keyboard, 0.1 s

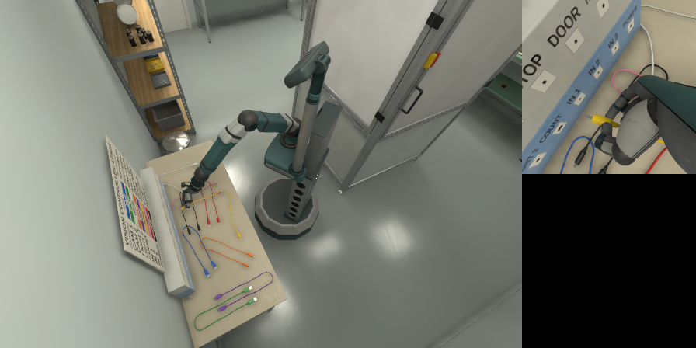R -400 1189 541, -17 58 -79, -57 60 56, 1, tips 18 34 106, 18 57 109, 7 45 63. Base. Camera 1283, 1 84 54, 100 -1 0

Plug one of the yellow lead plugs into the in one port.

> a2 f7 s1 k1 e3 l2 x1
